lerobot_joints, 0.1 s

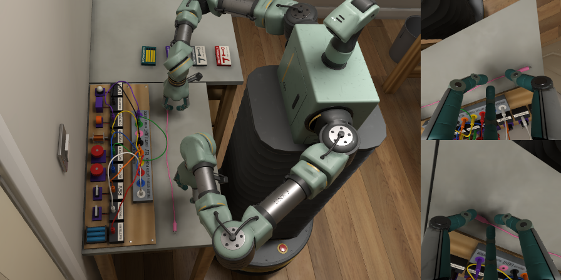R joints 72 41 -92 117 -142 105 137, 413 -179 47, 0 -4 -100, 5 100 -4, 29, tips 0 -37 147, 13 8 147, -13 8 147. L joints 80 42 -94 126 -137 106 148, 390 173 94, 1 3 -100, -13 99 3, 29, tips 0 38 147, 13 -8 146, -13 -8 147. Torso joints 387. Base. Camera 534 718 1297, -16 -51 -85, -99 10 12
{"right_j1.pos": 72.5, "right_j2.pos": 40.6, "right_j3.pos": -91.7, "right_j4.pos": 117.1, "right_j5.pos": -141.7, "right_j6.pos": 105.3, "right_j7.pos": 137.4, "right_grip.pos": 21, "right_thumb_x.pos": 0.0, "right_thumb_y.pos": -37.3, "right_thumb_z.pos": 146.6, "right_index_x.pos": 13.4, "right_index_y.pos": 7.9, "right_index_z.pos": 146.7, "right_middle_x.pos": -13.2, "right_middle_y.pos": 7.5, "right_middle_z.pos": 146.7, "left_j1.pos": 79.7, "left_j2.pos": 41.8, "left_j3.pos": -93.6, "left_j4.pos": 125.6, "left_j5.pos": -137.1, "left_j6.pos": 106.5, "left_j7.pos": 148.1, "left_grip.pos": 21, "left_thumb_x.pos": 0.0, "left_thumb_y.pos": 37.6, "left_thumb_z.pos": 146.6, "left_index_x.pos": 12.9, "left_index_y.pos": -7.8, "left_index_z.pos": 146.3, "left_middle_x.pos": -12.9, "left_middle_y.pos": -8.3, "left_middle_z.pos": 146.7, "t1.pos": 387.4, "forward.pos": 0.0, "left.pos": 0.0, "turn_left.pos": 0.0}

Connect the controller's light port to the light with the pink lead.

{"right_j1.pos": 72.3, "right_j2.pos": 39.4, "right_j3.pos": -91.5, "right_j4.pos": 112.4, "right_j5.pos": -141.0, "right_j6.pos": 103.8, "right_j7.pos": 134.6, "right_grip.pos": 21, "right_thumb_x.pos": 0.0, "right_thumb_y.pos": -37.3, "right_thumb_z.pos": 146.7, "right_index_x.pos": 13.9, "right_index_y.pos": 8.5, "right_index_z.pos": 147.0, "right_middle_x.pos": -13.0, "right_middle_y.pos": 7.3, "right_middle_z.pos": 146.5, "left_j1.pos": 78.8, "left_j2.pos": 50.4, "left_j3.pos": -96.5, "left_j4.pos": 126.7, "left_j5.pos": -137.3, "left_j6.pos": 101.8, "left_j7.pos": 136.5, "left_grip.pos": 21, "left_thumb_x.pos": 0.0, "left_thumb_y.pos": 37.0, "left_thumb_z.pos": 146.3, "left_index_x.pos": 13.0, "left_index_y.pos": -8.5, "left_index_z.pos": 146.8, "left_middle_x.pos": -13.6, "left_middle_y.pos": -8.9, "left_middle_z.pos": 146.8, "t1.pos": 387.4, "forward.pos": 0.1, "left.pos": 0.1, "turn_left.pos": 0.0}
